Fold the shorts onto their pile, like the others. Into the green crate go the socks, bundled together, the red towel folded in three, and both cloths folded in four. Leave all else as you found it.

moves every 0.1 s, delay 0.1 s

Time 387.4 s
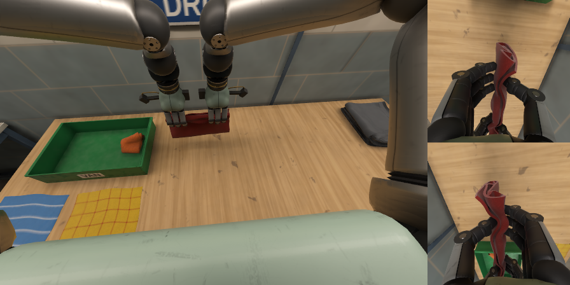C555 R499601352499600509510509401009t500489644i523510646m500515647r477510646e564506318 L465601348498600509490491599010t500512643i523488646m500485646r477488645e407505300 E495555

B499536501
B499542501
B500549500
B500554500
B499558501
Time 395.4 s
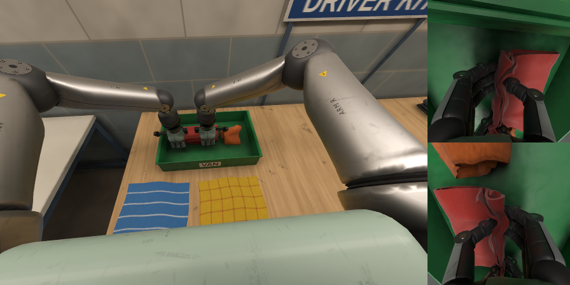C555 R489656362498599516509516402008t500489644i523509646m500515647r477509645e548541330 L455656359498599516491484598009t500512643i523489646m500486647r477489646e404543312 E495555

hold
hold
hold
hold
R500500499 L500500499
R501501499 L500501499
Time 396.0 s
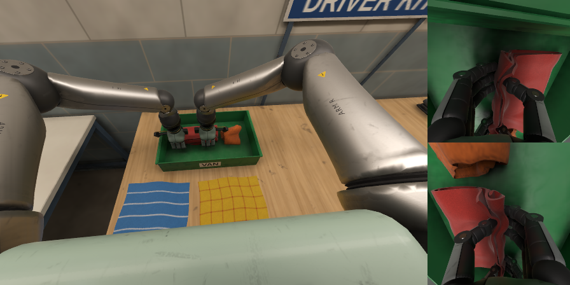C555 R489656362498599515509515402008t500489643i523509646m500515647r477509645e548541330 L455656359498599516491484598009t500512643i523489646m500486647r477489646e405543312 E495555

R501501499
hold
hold
R501500499 L500500499
R501501499 L500501499
hold
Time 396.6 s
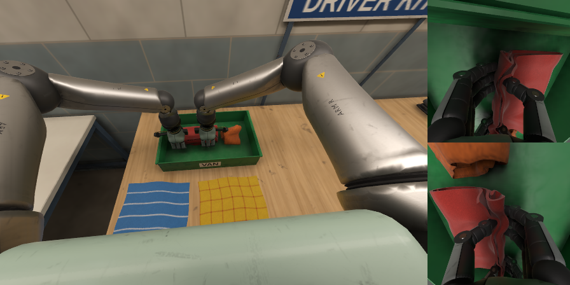C555 R489657362498599515509515402008t500489643i523509646m500515647r477509645e548542330 L455657359498599516491484598009t500512643i523489646m500486647r477489646e405544312 E495555

hold
hold
R500501499 L500501499
hold
R501501499
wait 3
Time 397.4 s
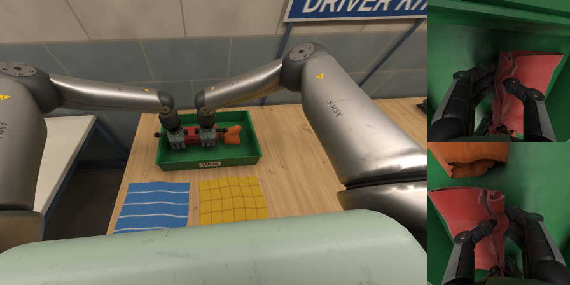C555 R489658362498599515509515402008t500489643i523509646m500515647r477509645e547542330 L455657359498599516491484598009t500512643i523489646m500486647r477489646e405544312 E495555

R501501500
hold
R501501499
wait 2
Rt500509497i500497499m500491497r500497499 Lt500491497i500504499m500507498r500503499
Rt500502499i500502500m500496498r500502500 Lt500498499i500499500m500503499r500499500
Rt500494501i500507501m500501499r500507501 Lt500505501i500495501m500498500r500495501
Rt500491501i500507500m500503499r500508501 L501501500t500507502i500494501m500497500r500494501
Rt500491502i500506501r500507501 Lt500507501i500494500r500494500
Rt500492501i500503500r500504500 Lt500507501i500497500m500498499r500496500
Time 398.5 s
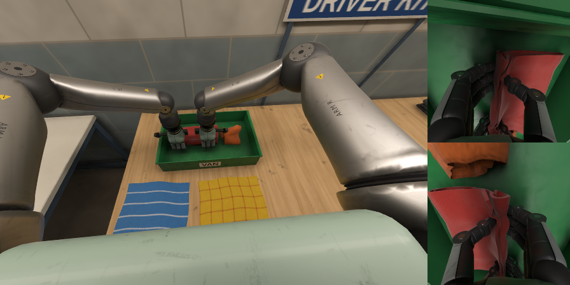C555 R489658362498599515509515402014t500485644i523515646m500517647r477515646e547543330 L455657359498599516491484598015t500515644i523485647m500483647r477485647e405544313 E495555

Rt500493501r500501500 Lt500506501m500499499r500499500
Rt500495501 L500500499t500505501
R500500499499500500500t500494501i500502500m500502500r500501500 L500500498498500500500t500506501i500498500m500498500r500499500
R500500497496500500500 L501499497495500500500t500506501
R500500496495500500500t500493501i500504500m500504500r500504500 L501499496494500499500t500508501i500496500m500497500r500496500
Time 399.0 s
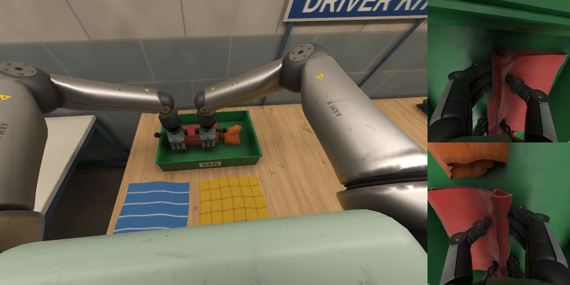C555 R489658362499599515509515402023t500478645i523519647m500519646r477518646e547543330 L454657359498599515491485598022t500521644i523481647m500481646r477482647e405544313 E495555

R501500497496500500500t500494501 L501500496
R501500496t500493501i500504500m500504500r500504500e495498499 L501500496498500500500t500507501i500496500m500496500r500496500
R500500496499500500500i500503500r500503500e495498499 L502500496t500506501r500497500
R501500496t500493500i500504500m500504500r500504500e498501500 L502500497t500507500i500496500m500496500r500496500
R501500497498500500500t500494500r500504500e500504501 L501500497499501500500t500506500m500496500r500496500
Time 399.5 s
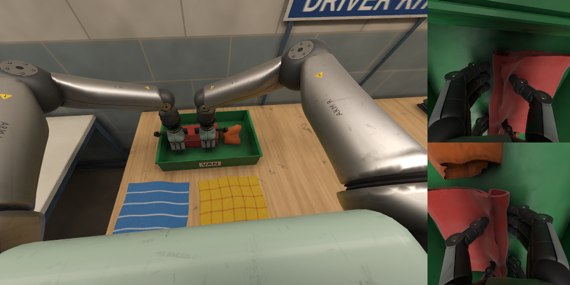C555 R489657360499600509509509401035t500471645i523524647m500524646r477523647e546541330 L455657357499600509491491599034t500528645i523476647m500477646r477477647e406544313 E495555

Rt500494500i500504500m500504500r500504500e497503500 L501501497498501500500t500506500i500496500m500496500r500496500
R501501497t500495500i500504500m500504500r500504500 L501501497t500506500i500496500m500496500r500496500
R501500496499500500500t500494500i500505500m500505500r500504500 L501500496499500499500t500506500i500495500m500496500r500496500
R501499497t500494500r500504500 L501499496t500506500m500496500r500496500
R501500497t500494500i500504500m500504500r500504500 L501500497499500500500t500506500i500496500m500496500r500496500
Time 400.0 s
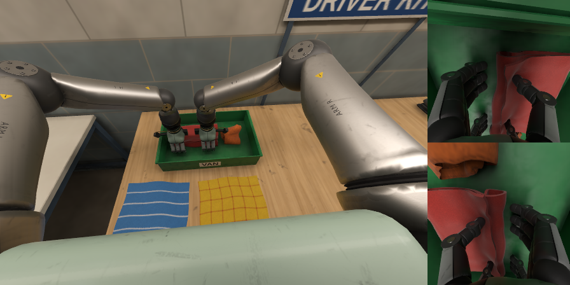C555 R489657359499600507509507401047t500465645i523529647m500529647r477529647e547541330 L455657356499600508491492599046t500535645i523471647m500471646r477471647e405544313 E495555

R501500497499500500500i500503500m500503500r500504500 L501500497t500505500i500497500m500496500r500496500
R501500497t500494500i500505500m500505500r500505500 L501500497499500500500t500506500i500495500m500495500r500495500
R501500496 L501500497
R501500496t500494500i500505500m500505500r500504500 L501500496t500506501i500495500m500496500r500496500
R501500497499500500500t500495500r500504500 L501500496499500500500t500506501m500497500r500496500
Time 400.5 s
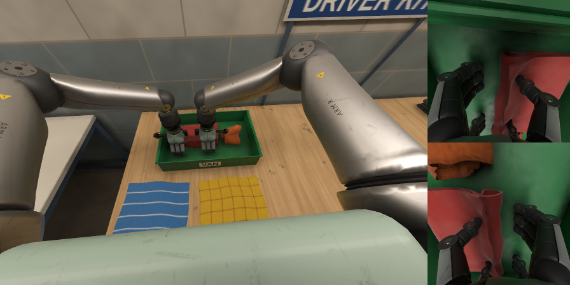C555 R489657357499600506509506401058t500459645i523535647m500535647r477535647e547541330 L455657354499600506491494599058t500541644i523465647m500465646r477465647e405544313 E495555

R501500497t500494500i500504500m500504500r500505500 L501500497t500506501i500496500m500496500r500495500
R501500497i500504500m500504500 L502500497t500505500i500496500m500496500
R501500497 L501500497
L501500498
Rt500499500 Lt500501500
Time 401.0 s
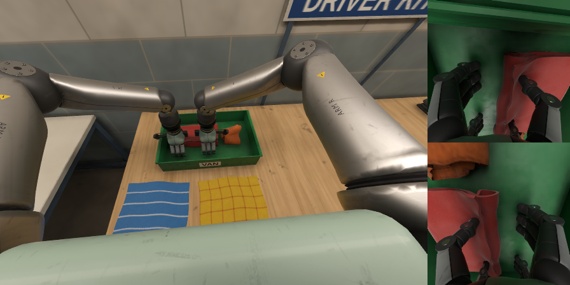C555 R489657356499600506509506401069t500454644i523540647m500540647r477540647e547541330 L455657353499600506491494599069t500546645i523460647m500460646r477460647e405544312 E495555

Lt500499500
Rt500501501
R500499500t500503501i500499500m500499500r500499500 L501499500499500500500t500498500i500501500m500501500r500501500e505498502
R500496501499500500500t500503500 L501496500
R500493501498500499500t500506500i500496500m500496500r500496500 L501492501498500500500t500494500i500503500m500503500r500503500
R500489502498500499500t500502500i500497500m500497500r500497500 L501489503498500499500t500497500
R500487503498500500500t500505500i500495500m500495500r500495500 L501487504498500499500t500495500i500505500m500505500r500505500
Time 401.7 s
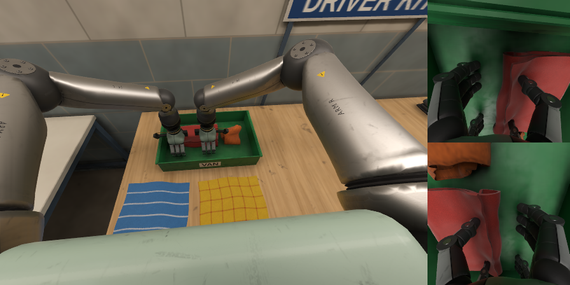C555 R489656356500600504509504401065t500457645i523540647m500540647r477539647e547541330 L455656353499600504491496600066t500544645i523460647m500460646r477460647e406543312 E495555

R500488503498500500500t500505500i500496500m500496500 L500488503498500500500t500495500i500505500
R500490503498500500500t500505500i500495500m500495500r500495500 L500490503498500500500t500495500i500505500m500505500r500505500
R500491503498500500500t500505500i500496500m500496500r500496500 L500491503498500500500t500495500i500504500m500504500r500504500
R500491503498500500500t500505500i500495500m500495500r500495500 L500491503498500500500t500495500i500505500m500505500r500505500
R500492503t500505500i500496500m500495500r500496500 L500491503t500495500i500505500m500505500r500505500
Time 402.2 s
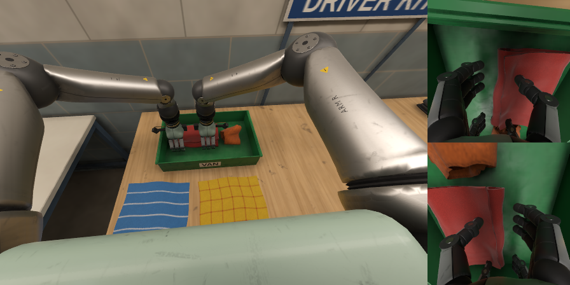C555 R489651358500600500509500400053t500463645i523533647m500534647r477533647e546538329 L455650355500600500491500600054t500538645i523466647m500466646r477466647e406540313 E495555

R500493503498500500500t500505500i500495500m500495500r500495500 L500493503498500500500t500495500i500506500m500505500r500505500
R501495503t500505500i500495500m500496500r500496500 L500495503t500495500m500505500r500505500
R501497503499500500500t500505500i500495500m500495500r500495500 L500497503499500500500t500495500i500506500m500505500r500505500
R501498503499500500500t500505500i500495500m500495500r500495500 L501498502499500500500t500495500m500504500r500504500
R500498502499500500500t500505500i500495500m500495500r500495500 L501499502t500495500i500505500m500505500r500505500
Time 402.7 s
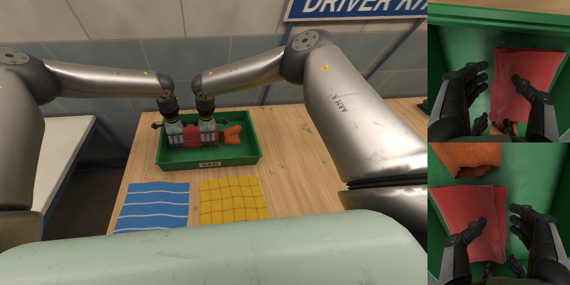C555 R489648360500600497509497400040t500470645i523527647m500527647r477527647e545537329 L455647357500600497491503600040t500531645i523474647m500474647r477474647e408539313 E495555

R500499502499500500500t500505500i500496500m500496500r500496500 L500499502499500500500t500495500m500504500r500504500
R500499502t500505500i500495500m500495500r500495500 L500499502t500495500i500505500m500505500r500505500
R500499502499500500500t500505500i500496500m500496500r500496500 L500499502499500500500t500495500m500504500r500504500
R500499502t500505500i500495500m500495500r500495500 L500499502t500495500i500506500m500505500r500505500
R501500502t500505500i500496500m500496500r500496500 L500499502t500495500m500504500r500504500
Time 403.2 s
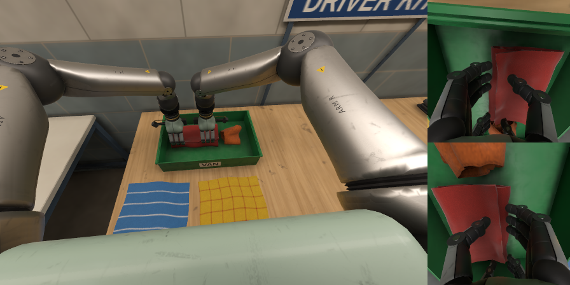C555 R489647362500600495509495401026t500476645i523520647m500520647r477520647e544538329 L455647359501600495491505600027t500525645i523480647m500480646r477480647e410539314 E495555

R501499502t500505500i500496500m500496500r500496500 L500499502t500495500i500504500m500504500r500504500
Rt500501500i500499500m500499500r500499500 L500499500499500500500t500495500
R500499499499500500500t500506498i500496499m500497499r500497499 L500499499t500499500m500501500r500501500
Rt500503500i500499500m500499500r500499500 Lt500495498i500503499m500503499r500504499
Rt500505498i500497499m500498499r500497499 Lt500498500i500500499m500501500r500501500
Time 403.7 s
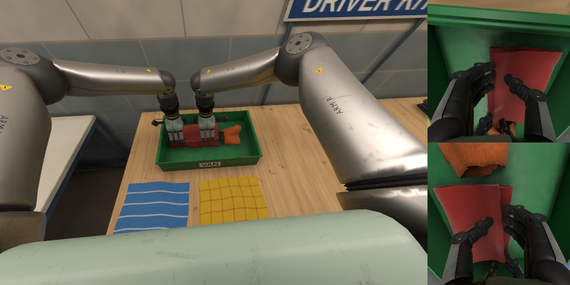C555 R488647363500600494509494401016t500482645i523515647m500515646r477515646e543538329 L454647360501600494491506599016t500518645i523485647m500485646r477485647e411539314 E495555

Rt500499500i500501500m500500501r500500501 Lt500496499i500502499m500502499r500502499
Rt500499500 Lt500492498i500504499m500504499r500504499
Rt500499501r500501500 Lt500500501i500499501m500499501r500499501
Lm500498501r500498501
R502499499
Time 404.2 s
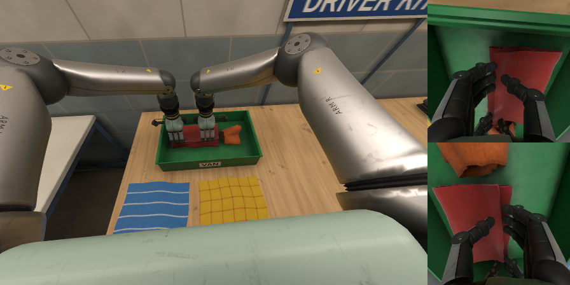C555 R488648363500600494510494401013t500484644i523515646m500515647r477514647e543538329 L454647360501600494491506599008t500513644i523488646m500487646r477488646e411539314 E495555

hold
Rm500500499 Li500499500
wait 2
R501502499 L501502499
R501505499 L501506500
R500509499499500500500 L500510500499500500500
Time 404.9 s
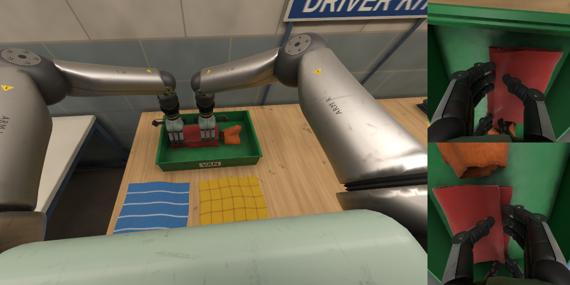C555 R489648363500600494509494401013t500484645i523515646m500515646r477515646e543538329 L455648360501600494491506599012t500515645i523486647m500486647r477486647e411540314 E495555

R500512499498500500500t500499500 L500512500498500500500t500501500r500499500
R501514498 L500514499498500500500
R501513498499500500500i500501500m500501500r500501500 L500513499t500501500i500499500m500499500
R501510498 L501509499t500501500
R501506498501500500500t500498500i500502500m500502500r500502500 L501506498t500501500m500499500r500499500
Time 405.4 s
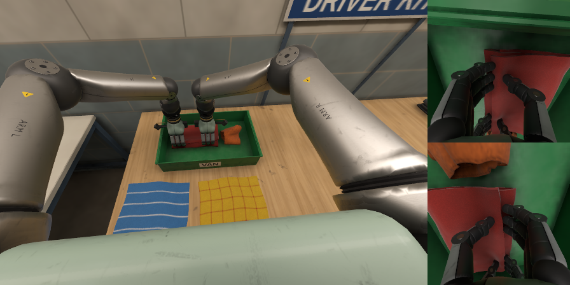C555 R489655363500600491510491401014t500483645i523515646m500515646r477515646e541543329 L454655361501600491491509599013t500516645i523485647m500485647r477485647e413544315 E495555

R501503497503500500500 L501503497503500501500t500503500i500497500m500498500r500498500
R501501497505500500500t500496500i500502500m500502500r500502500 L501501496505500501500i500498500
R501500496505500500500t500495500i500503500m500503500r500504500 L501501496505500500500t500506500i500495500m500495500r500495500
R501500496503500501500t500495501 L501501496503500500500t500504500i500497500m500497500r500497500
R501500497502500501500t500493501i500504500m500504500r500505500 L501500496502500500500t500507500i500495500m500496500r500495500
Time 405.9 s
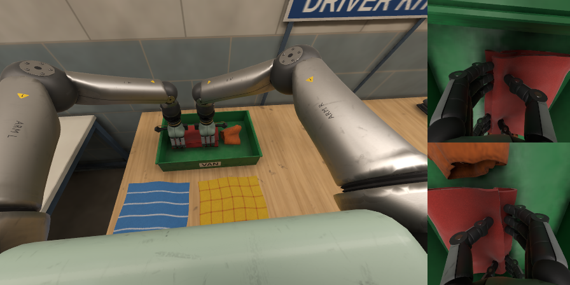C555 R489657362500600498510498400020t500481644i523518646m500517646r477518646e543544330 L454656360500600497491503600020t500519645i523482647m500482646r477482647e411545315 E495555

R501500497502500500500t500494501r500503500 L501500497502500500500i500498500m500498500r500498500
R501500496t500491501i500505501m500505501r500504501 L501500497502500500500t500508500i500496500m500496500r500496500
R501500496501500500500t500493501i500503501m500503501r500502501 L500500496t500506501i500498500m500498500r500498500
R501500497t500491500i500505500m500505500r500504500 L500500496501500500500t500509501i500496500m500495500r500495500
R501501497501500500500t500494500i500502500m500503500r500502500 L500500497t500507501m500497500r500497500
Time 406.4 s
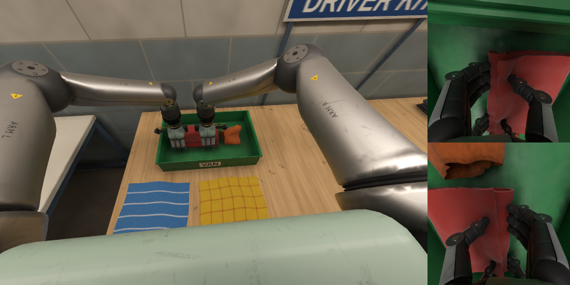C555 R489657361500600501509501400031t500473645i523523647m500522647r477523647e545543330 L455656358500600500491500600031t500526644i523477647m500478647r477477647e409545314 E495555

R501501496502500500500t500492500i500505500m500505500r500505500 L500500497501500500500t500509500i500495500m500495500r500495500
R501500496i500503500m500503500r500503500 L501500496501500500500t500506500i500497500m500497500r500498500
R501500497t500493500i500505500m500505500r500505500 L501500496501500500500t500508500i500495500m500495500r500495500
R501500497 L501500497i500497500r500497500
R501500497t500493500i500505500m500505500r500505500 L501500497t500507500i500495500m500495500r500495500
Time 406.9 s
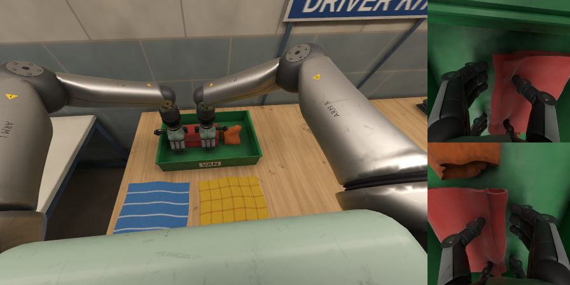C555 R489657360500600503510503400046t500465645i523528647m500528647r477528647e546543330 L455657357500600503491497600045t500534644i523471647m500471647r477471647e407544314 E495555

R501500497501500500500 L501500496
R501500496t500494500i500505500m500504500r500505500 L500500496t500507501i500495500m500496500r500495500
Rt500495500m500504500 L500500497m500497500
R501500497t500494500i500504500m500505500r500504500 L501500497t500506501i500496500m500496500r500496500
R501500497i500503500r500503500 L501500497t500504500
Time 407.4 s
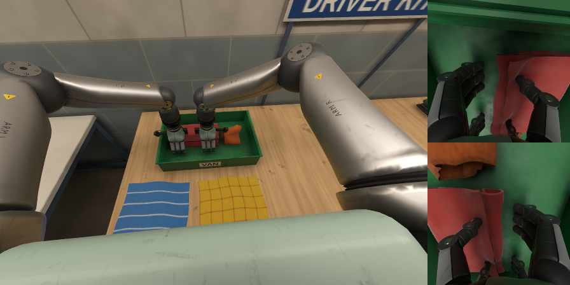C555 R489657358500600504510504401057t500459644i523534647m500534647r477534647e546542330 L455657356500600503491497600057t500541645i523466647m500466647r477466647e407544313 E495555

Rt500497501m500502500
R500499498t500499501 L500500498t500501500
Rt500501501 Lm500499500r500499500e503497501
Lt500499500
Rt500503500 Lt500498500
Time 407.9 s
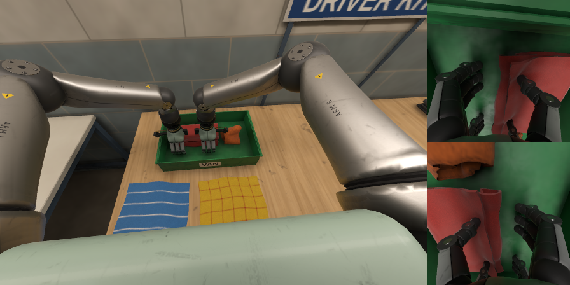C555 R489657358500600504509504401062t500457645i523537647m500537647r477536647e547542330 L455657355500600503491497600062t500543645i523464647m500464647r477464647e407544313 E495555

R501499499t500501500 L501499500t500499500
R501493499499500500500t500504500 L500493500r500501500
R501486499i500498500m500498500r500498500 L500485499t500496500i500502500m500502500r500502500
R500476500498500500500t500501500i500499500m500499500r500499500 L501475500498500500500t500499500i500501500m500501500r500501500
R501468502497500500500t500503500i500497500m500497500r500497500 L501468502t500496500i500503500m500503500r500503500
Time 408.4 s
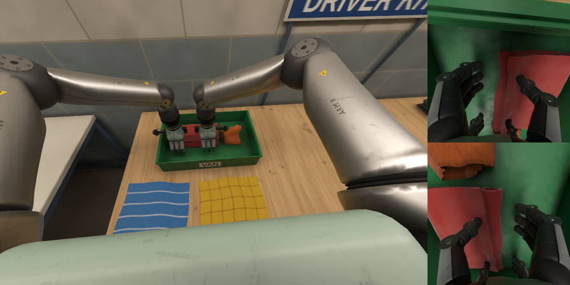C555 R489653357500600502509502400059t500460645i523536647m500536647r477536647e547540330 L455652355500600502491498600059t500541645i523464647m500464647r477464647e406541312 E495555

R507467506t500505500i500497500m500497500r500497500 L502468505499500500500t500495500m500503500
R512470510i500496500m500496500r500496500 L502471508i500504500m500504500r500504500
R517475513t500505500i500496500m500496500r500496500e509483497 L503475511t500495500i500504500m500504500r500504500
R520478515t500505500i500495500m500495500r500495500 L503478514t500495500i500505500m500505500r500505500
R523480517t500506500i500496500m500496500 L503481515t500495500i500504500m500504500
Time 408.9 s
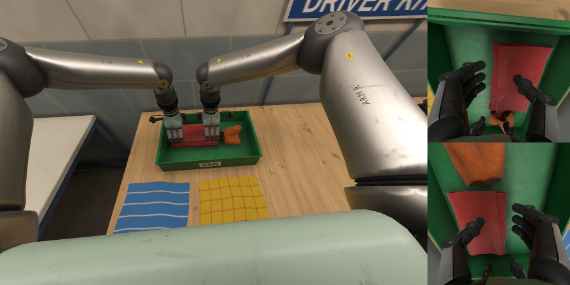C555 R495637363500600500510500400049t500465645i523532647m500532647r477531647e552531328 L456637360500600500491500600050t500536645i523469647m500468647r477469647e407533312 E495555

R524482518t500503500i500498500m500499500r500498500 L503483515t500495500i500505500m500505500r500505500
R526484519t500508498i500496499m500496499r500496499 L503485516t500495500
R526487519t500503500i500497500m500497500r500497500 L502487517t500495500i500504500m500504500r500504500
R527489519t500502500i500499500m500499500r500499500 L502489518t500499500i500501500m500501500r500501500
R526491519t500504499i500498500m500498500r500498500 L502491517t500495499i500503499m500503499r500503499
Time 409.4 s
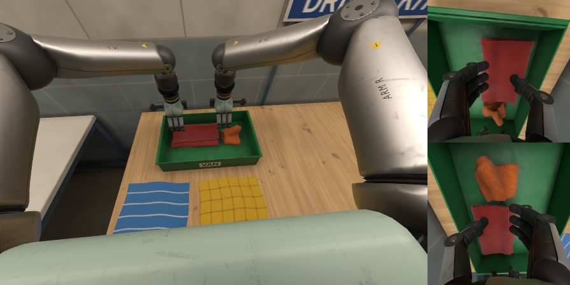C555 R508629374500600500510500400038t500472645i523527647m500527646r477526646e559525327 L456629369500600500491500600037t500529645i523475647m500475647r477475647e413530313 E495555

R520494514t500501500m500499500r500499500 L501494513t500498500i500501500m500501500r500501500
R512496508t500502500i500499500 L501496507i500501500r500501500
R505498503t500506498i500496499m500497499r500496499 L500498502t500494498i500504499m500503499r500504499
R501499500t500500501i500499500m500500501r500499500 Lt500499500i500501500m500501500r500501500
Rt500504499i500497500m500497500r500497500 Li500499500r500499500
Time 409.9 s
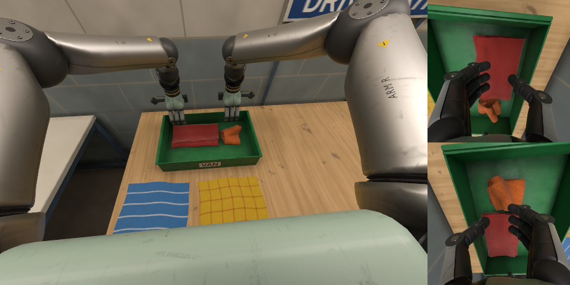C555 R516627380500600500510500400032t500476644i523524646m500525646r477524646e562525326 L457627374500600500491500600030t500525644i523478646m500477646r477478646e418530314 E495555

Rt500499501i500500501m500500501r500500501 Lt500501501m500499501
Rm500499500 L500499499r500499500
Ri500501500r500501500
B497499500
Rt500499500 B490497500
B479494500
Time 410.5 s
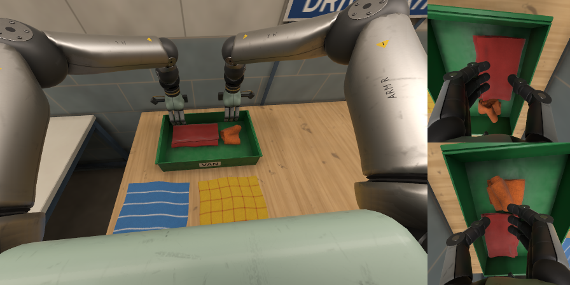C555 R516627380500600500510500400032t500475645i523524647m500524647r477524647e562525326 L457627374500600500491500600032t500526645i523476646m500476647r477476646e419530314 E495555

B468490500
B458487500
B451485500
B445483500
B440481500
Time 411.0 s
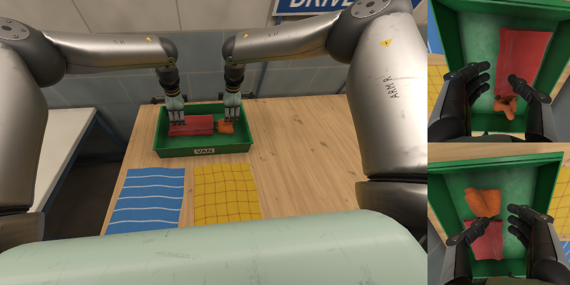C555 R516627379500600500510500400033t500474645i523524647m500524647r477524647e561524329 L457627374500600501491499600032t500526645i523476646m500476647r477476646e417529317 E495555

B438481500
B438481500
B440482500
B444483500
B450485500
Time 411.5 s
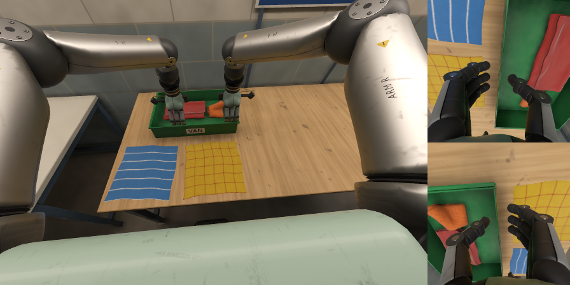C555 R516627380500600500510500400033t500474645i523524647m500524647r477524647e560525330 L457627375500600501491499600032t500526645i523476646m500476647r477476646e417530318 E495555

B459487500
B467490500
B477493500
B489497500
hold
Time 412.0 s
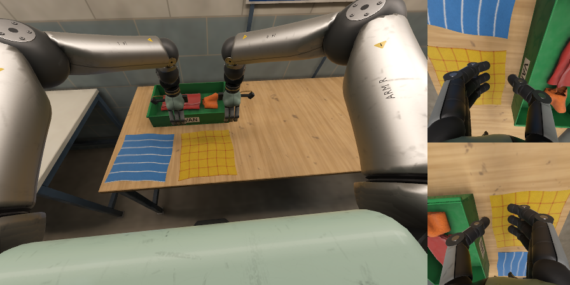C555 R515627381500600500510500400033t500474645i523524647m500524647r477524647e561525329 L457627375500600501491499600032t500526645i523476646m500476647r477476646e418530316 E495555

hold
hold
hold
hold
hold
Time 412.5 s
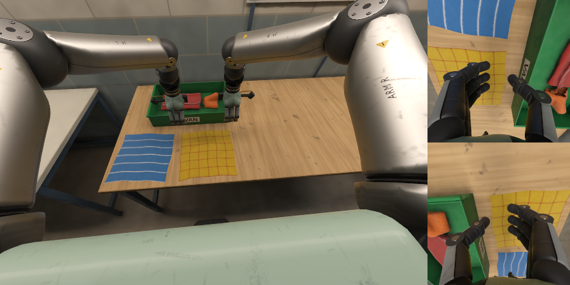C555 R516627380500600500510500400033t500474645i523524647m500524647r477524647e562525326 L457627374500600500491500600032t500526645i523476646m500476647r477476646e419530314 E495555

hold
hold
hold
R500500499 L500500499
R499504499r500499500 L500504498
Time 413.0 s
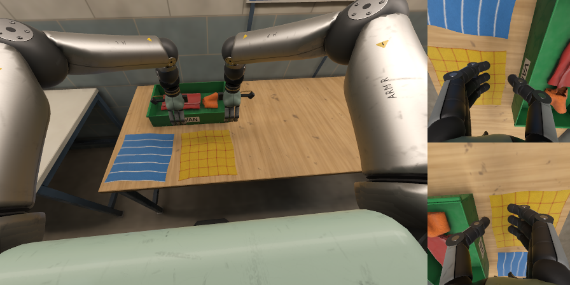C555 R516627380500600500510500400033t500474645i523524647m500524647r477524647e562525326 L457627375500600500491500600032t500526645i523476646m500476647r477476646e419530314 E495555

R499511501499500500500t500501500i500499500m500498500 L499511499499500500500t500499500i500501500m500501500r500501500
R498520504498500500500t500503499i500498499m500498499r500498499 L499520501498500500500t500497499m500502499
R496527506498500500500t500501500i500499500m500498500r500499500e486530508 L499527502498500500500t500499500m500501500
R496530506498500500500t500502500i500499500r500499500 L498530502498500500500t500498500m500502500
R498530505498500500500t500506498i500497499m500497499r500497499 L499529502498500500500t500494498i500502499m500503499r500503499
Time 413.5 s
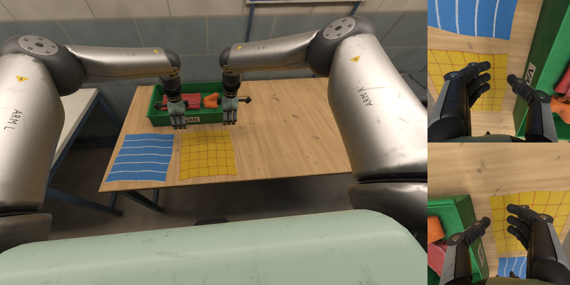C555 R514638382500600497510497401029t500476645i523523646m500522646r477523646e558532329 L456638375500600497491503600029t500524645i523477646m500477647r477477646e421535316 E495555

R498529504498500500500t500501500i500499500m500499500r500499500e482533504 L500528501498500500500t500500501i500501500m500501500r500501500
R499530503m500501500 L499529501498500500500t500501500m500499500
R500530503499501500500t500498501r500501501 L499530502
R499527504e481531501 L500528502
R499522502e485527499 L499522501500500500500t500501500
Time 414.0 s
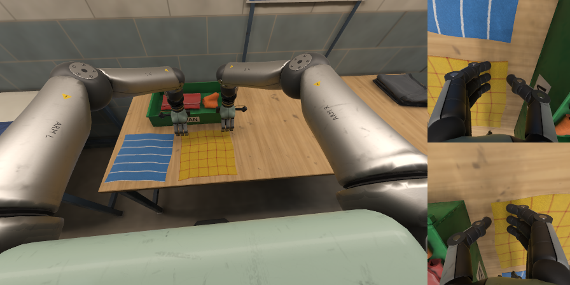C555 R514654385500600493509493401027t500477645i523522646m500522646r477522647e550548330 L456654377500600494491506599028t500523645i523478646m500478646r477478646e427547319 E495555

R500513500e490516498 L500513500
R500504499e493509499 L500505499
R501500498t500499500
hold
hold
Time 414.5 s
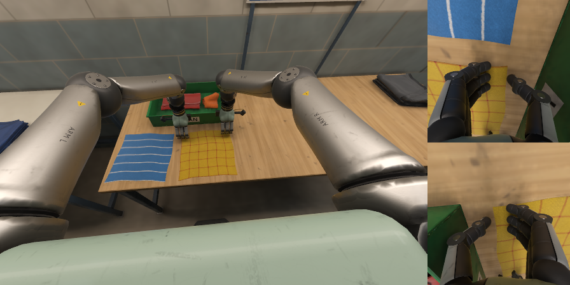C555 R514660386500600493509493401028t500477645i523522646m500522646r477522647e547555330 L456659378500600494491507599029t500524645i523478646m500478646r477478646e430553319 E495555

hold
R500499498
hold
R500499497
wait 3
R500500498 L500500498
R500501498 L500501498
hold
